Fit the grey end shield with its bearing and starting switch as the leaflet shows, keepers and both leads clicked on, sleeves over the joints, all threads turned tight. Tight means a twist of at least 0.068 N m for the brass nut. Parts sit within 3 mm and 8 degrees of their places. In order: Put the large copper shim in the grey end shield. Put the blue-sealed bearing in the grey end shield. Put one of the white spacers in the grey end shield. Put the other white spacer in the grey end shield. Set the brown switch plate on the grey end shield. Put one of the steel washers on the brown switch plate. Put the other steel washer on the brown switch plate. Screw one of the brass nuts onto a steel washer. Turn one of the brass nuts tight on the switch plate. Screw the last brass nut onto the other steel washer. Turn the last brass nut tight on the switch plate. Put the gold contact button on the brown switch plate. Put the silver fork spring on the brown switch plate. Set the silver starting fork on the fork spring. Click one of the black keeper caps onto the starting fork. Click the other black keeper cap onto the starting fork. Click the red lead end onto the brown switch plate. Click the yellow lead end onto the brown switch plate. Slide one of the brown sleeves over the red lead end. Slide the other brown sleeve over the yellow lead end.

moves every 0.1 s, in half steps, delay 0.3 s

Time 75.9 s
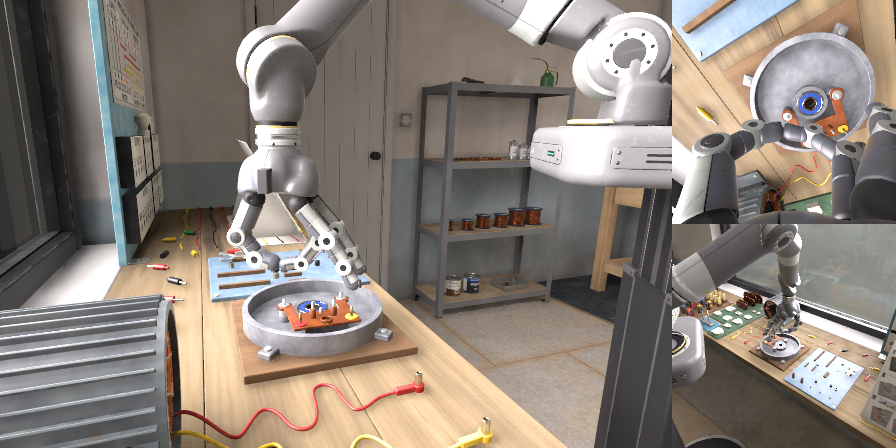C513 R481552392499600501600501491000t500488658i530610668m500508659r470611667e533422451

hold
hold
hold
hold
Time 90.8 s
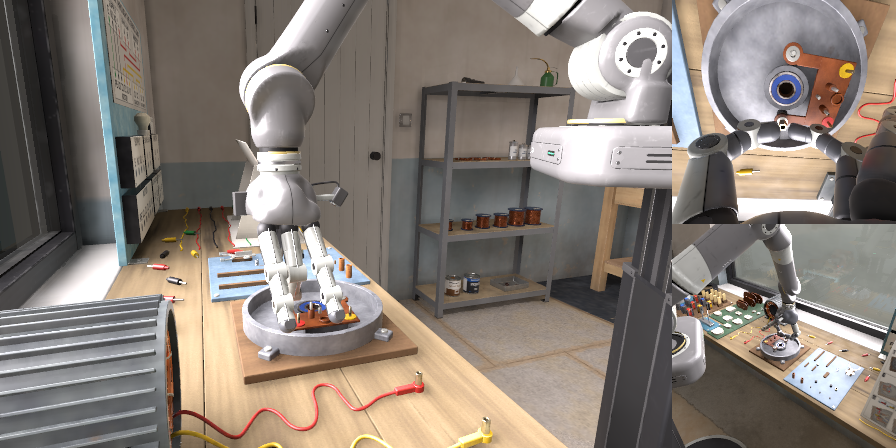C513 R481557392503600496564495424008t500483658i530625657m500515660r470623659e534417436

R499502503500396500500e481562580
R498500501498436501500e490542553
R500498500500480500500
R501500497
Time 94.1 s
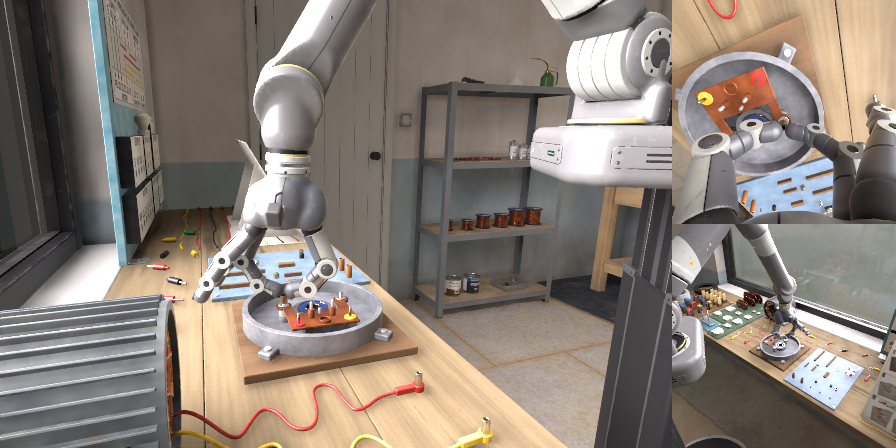C513 R481558392496600502409495541003t500486658i530610668m500512660r470612667e544410398

R501500502501614502500
R501500502503614501500
R501500502502614499500
R501502502500614500500
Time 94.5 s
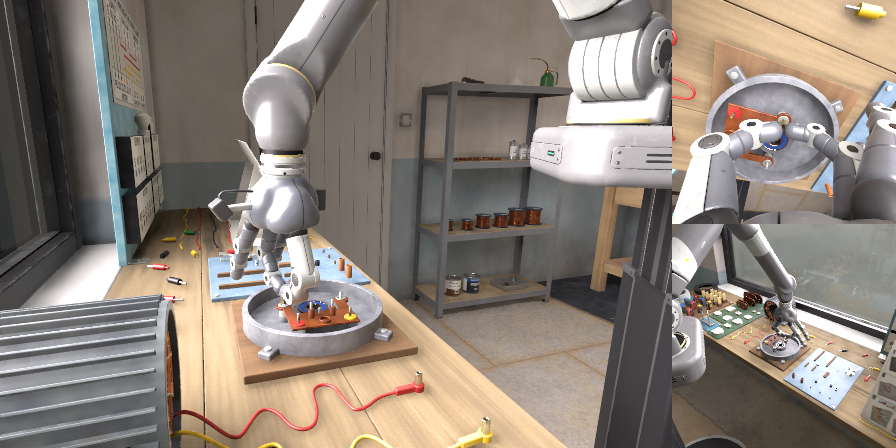C513 R481558392498600504465495594003t500486658i530610668m500512660r470612667e547414385

R501502502500614500500
R501502502500614500500
R501502502500614500500r500499500
R501502502502614499500
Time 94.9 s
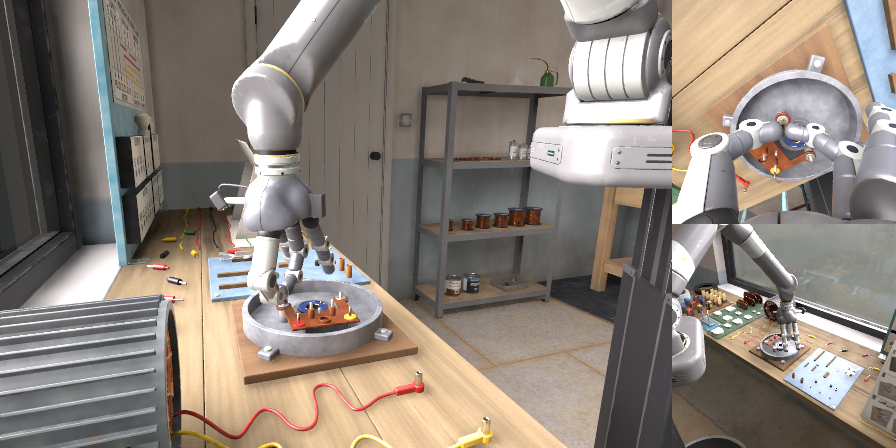C513 R481558392503600504551495586003t500485658i530610668m500511660r470612667e549420375

R501502502502610499500r500499501
R501500502500570500500
R501500502500524500500
Rr500500499
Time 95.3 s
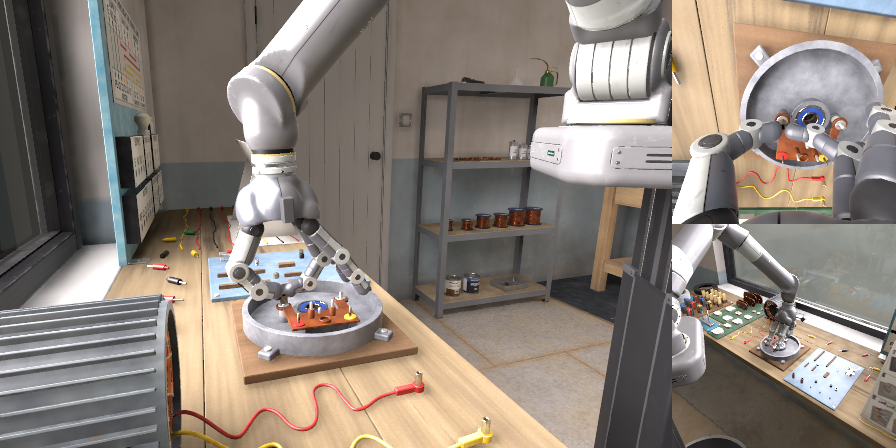C513 R481558392505600500600495504003t500485658i530610668m500511660r470612667e551428366

hold
Rt500502499m500498499r500502499
R501500502500494500500t500501500m500499500r500501500
R501500502500484500500t500499500m500501500r500499501
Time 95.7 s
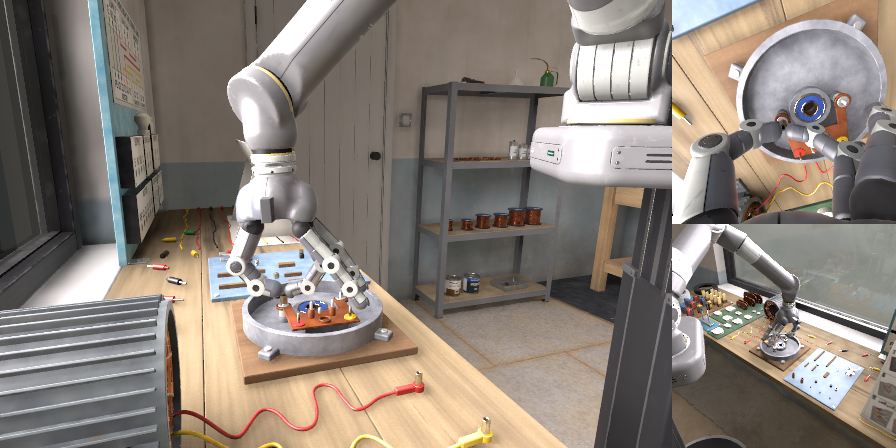C513 R481558392505600499600495493003t500485658i530610668m500511660r470611668e551429366

R501500502500446500500t500498500m500502500
R500500500500406500500t500497500m500503500
R500500500500388500500
R500500500500386500500
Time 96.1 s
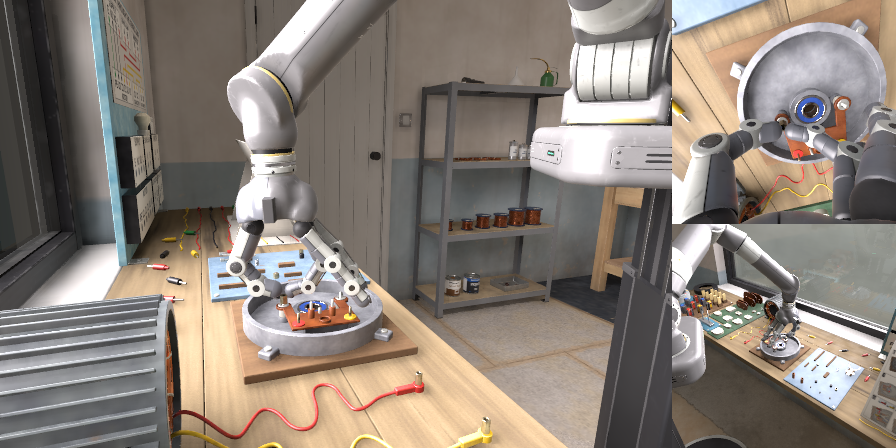C513 R481558392505600500600495504004t500485659i530610668m500511660r470611668e551427367

R500500500500386500500i500505496m500501500r500505496
R500498500500386500500t500500499i500510493r500509493
R500498500500388500500i500511492r500511492
R500498500500388500500i500509493r500509493
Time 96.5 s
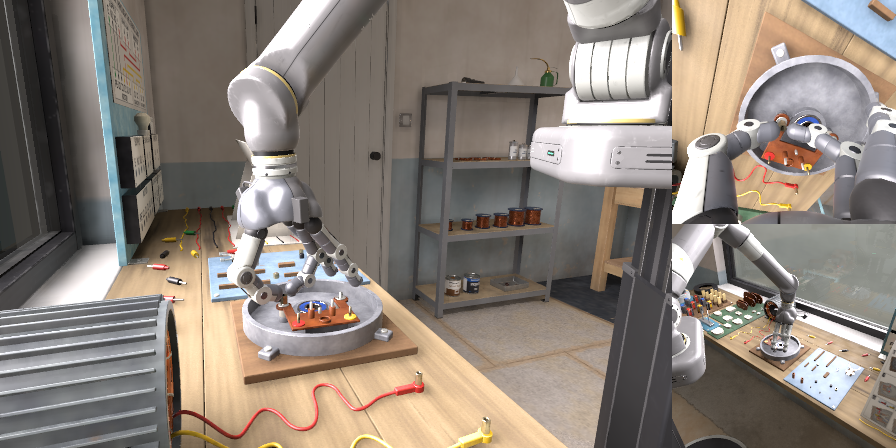C513 R481558392503600505553494585009t500482659i530611667m500514660r470612667e549420375

R500500500499386498500
R498500501499386498500i500503497r500502498
R498500501500386500500r500501499
R501498502498386501500r500501499
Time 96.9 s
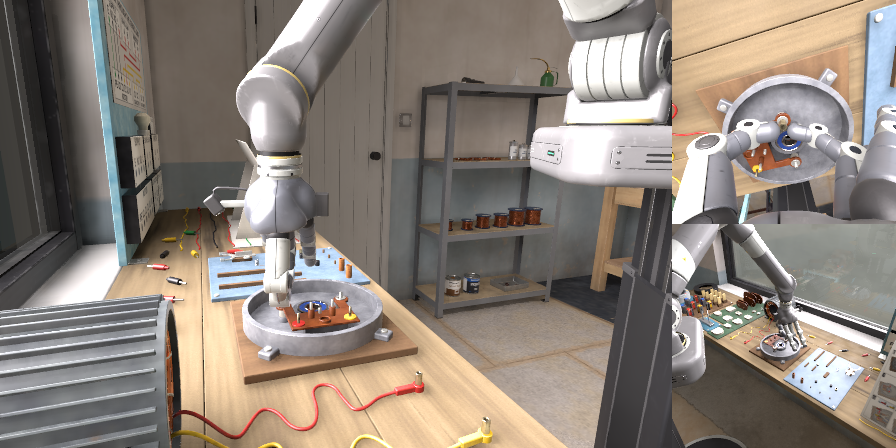C513 R481558392499600505467494594009t500483658i530623659m500515660r470623658e547414386

R503498501499388498500i500501499
R500500500499388498500
R500500500499386498500
R498498501500388500500
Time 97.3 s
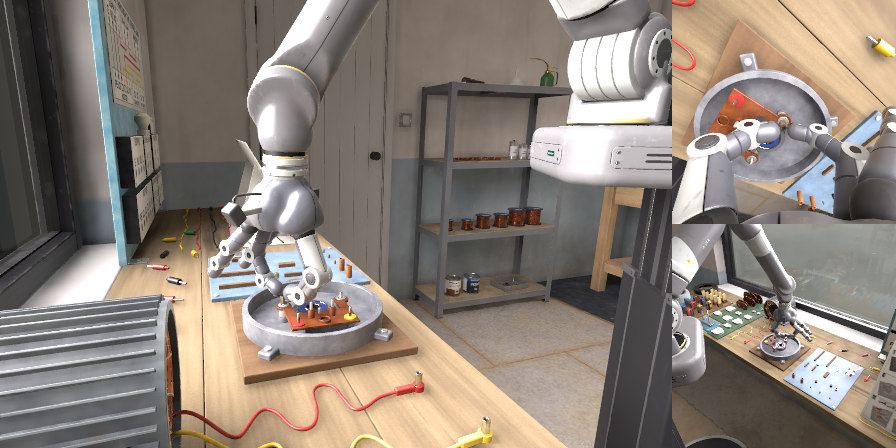C513 R481558392495600502406495534009t500483658i530624657m500515660r470624658e544410399

R501500502500388500500
R503500501499388498500
R500500500499388498500
R498500501499390498500
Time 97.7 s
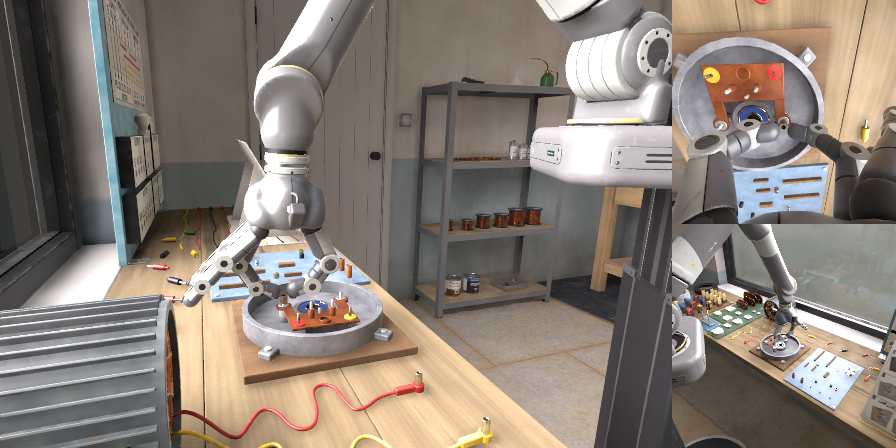C513 R481558392495600499409495458009t500483658i530624657m500515660r470624657e540409412

R500500500499392498500
R500500500500392500500
R500500500500394500500
R500502500499394498500
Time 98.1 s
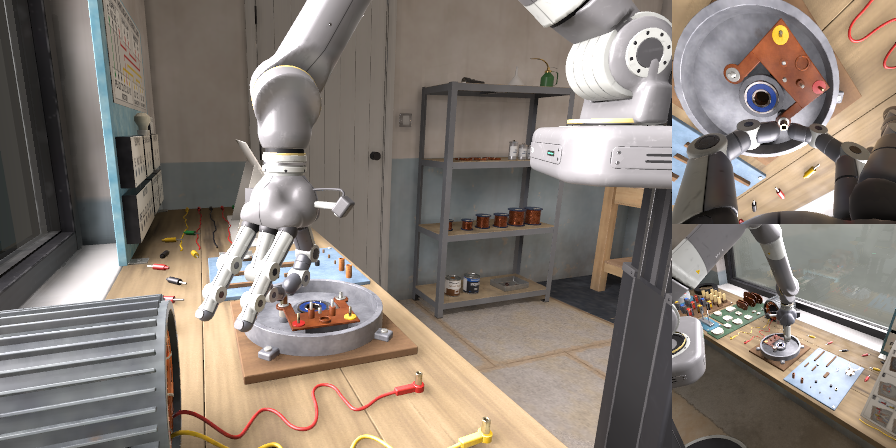C513 R481558392499600495484495401009t500483658i530624657m500515660r470624657e537412425

R498502501499394498500
R501500502500394500500
R503500501500396500500
R502500499500398500500
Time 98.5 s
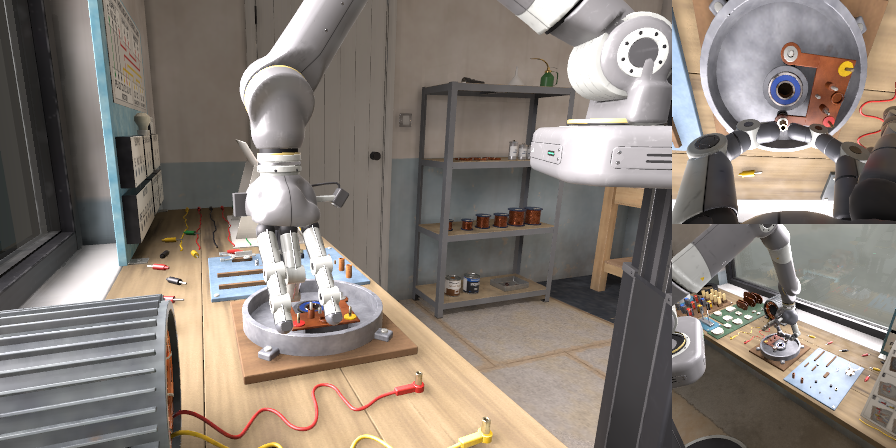C513 R481558392504600496562495422009t500483658i530625657m500515660r470624657e534417434

R500500500500410500500e491522530
R498500501500450500500
hold
hold
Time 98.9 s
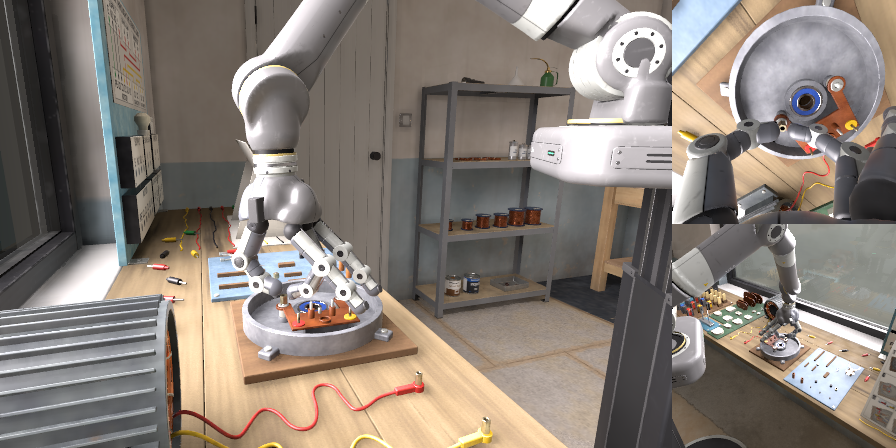C513 R481558392505600499598495480009t500483658i530625657m500515660r470624657e532421440

hold
hold
Rt500505500m500495500
hold
